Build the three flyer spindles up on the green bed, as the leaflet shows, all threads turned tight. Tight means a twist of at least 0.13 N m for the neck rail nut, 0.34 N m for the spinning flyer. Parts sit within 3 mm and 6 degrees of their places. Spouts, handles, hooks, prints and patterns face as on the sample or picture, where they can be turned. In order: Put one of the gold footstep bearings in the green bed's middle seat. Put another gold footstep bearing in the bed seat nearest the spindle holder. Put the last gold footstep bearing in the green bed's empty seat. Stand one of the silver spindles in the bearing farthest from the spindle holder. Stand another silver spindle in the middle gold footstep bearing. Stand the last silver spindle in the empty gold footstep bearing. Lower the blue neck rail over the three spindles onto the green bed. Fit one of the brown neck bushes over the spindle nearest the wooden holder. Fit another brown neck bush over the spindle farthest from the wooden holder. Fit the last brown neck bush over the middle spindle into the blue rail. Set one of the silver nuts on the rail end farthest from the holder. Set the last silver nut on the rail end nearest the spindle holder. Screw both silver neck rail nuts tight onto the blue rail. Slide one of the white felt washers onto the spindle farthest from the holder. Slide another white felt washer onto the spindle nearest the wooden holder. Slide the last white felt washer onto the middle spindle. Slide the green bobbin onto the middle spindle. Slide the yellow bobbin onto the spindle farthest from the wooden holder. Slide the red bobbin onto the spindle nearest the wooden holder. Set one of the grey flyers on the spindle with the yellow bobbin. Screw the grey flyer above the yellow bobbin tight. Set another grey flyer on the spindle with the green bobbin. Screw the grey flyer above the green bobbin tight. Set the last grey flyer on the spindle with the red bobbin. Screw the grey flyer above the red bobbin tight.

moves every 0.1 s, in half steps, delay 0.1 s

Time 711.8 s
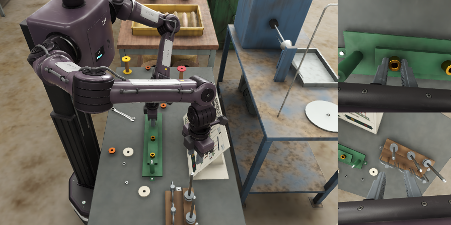C546 R528699383500600499552500415033e458610369 L485775490500600500502500400022e503666552

hold
hold
R498500501500500500492 L499498502
R498508501 L498486501
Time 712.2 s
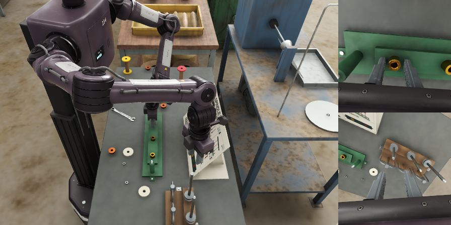C546 R528699383500600499552500415033e458610369 L485775490500600500502500400034e503666552

R498520501 L499470502
R498540501 L512460509
R497556503 L525460521
R497564503501500498500 L545474541
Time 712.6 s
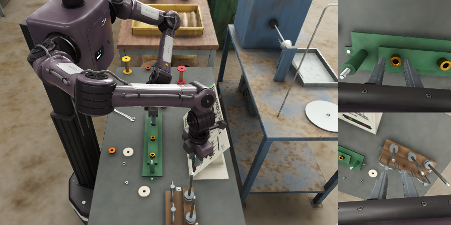C546 R528708383499600499552500415025e459614369 L488767492500600500502500400034e503661556

R499560504 L565492558e496462547
R499544504 L576500572e491462549
R499526504 L577502578e487466550
R498512501 L571502585
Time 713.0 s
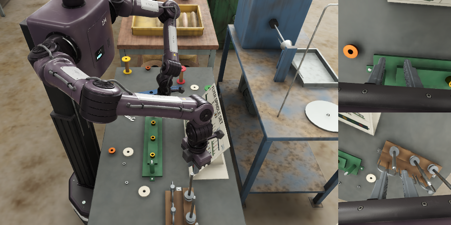C546 R528718384500600500552500415025e461619369 L504766507500600500502500400034e501653568

L561502590
L545502597
L532500606
L519500608
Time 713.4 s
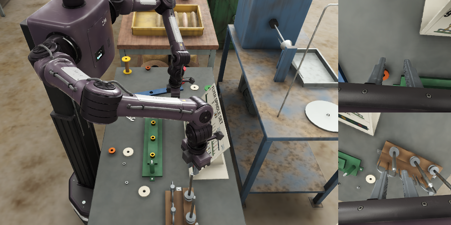C546 R528719384500600500552500415025e461620369 L515767528500600500502500400034e494647580

L511502608
L504502604e463476540
L502500594
L501500568
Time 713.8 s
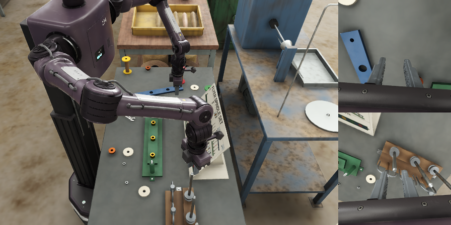C546 R528719384500600500552500415025e461620369 L517767548500600500502500400034e487643588

L497500543
L499498520
hold
hold
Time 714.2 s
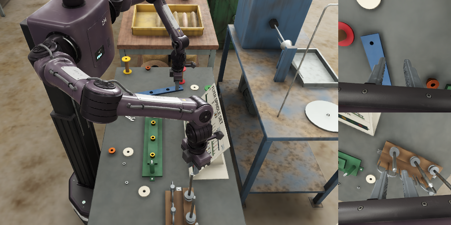C546 R528719384500600500552500415025e461620369 L518768557500600500502500400034e482641592

hold
R496498499
L497498497
R496496499 L495498495
hold
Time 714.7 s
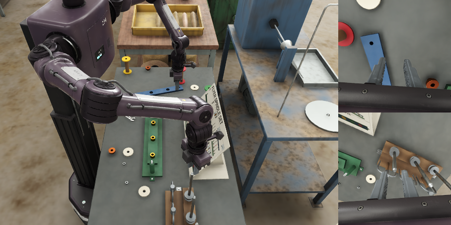C546 R528718384500600500552500415025e461620369 L518767556500600500502500400034e483641592

hold
hold
R496510499
R497524497502500501500
